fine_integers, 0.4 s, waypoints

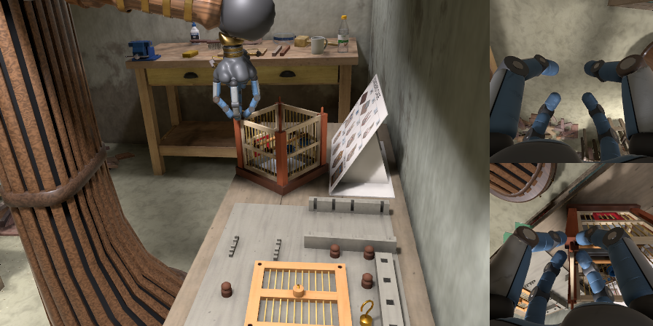R 442 151 228, 0 0 -100, 100 1 0, 28, tips 0 -23 179, 24 0 179, 0 24 179, -24 0 179. L 366 939 105, 0 1 -100, 67 -74 -1, 60, tips 0 40 179, 39 0 179, 0 -40 179, -40 0 179. Camera 584 -1123 673, -9 89 -44, 100 7 -7
44202,15070,22828,22070,22313,-6,2785,0,-2335,17874,2370,-8,17891,20,2410,17873,-2403,0,17856,36646,93908,10507,-29256,-11274,19,6004,0,4000,17906,3931,21,17878,3,-3965,17878,-3976,-4,17877

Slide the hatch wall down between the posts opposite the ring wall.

44186,15270,22628,22070,22313,-8,1595,0,-1668,17881,1689,-7,17906,19,1779,17888,-1780,1,17869,36601,93954,10499,-29312,-11216,15,6052,0,4085,17890,3911,5,17915,31,-4039,17906,-4033,5,17905
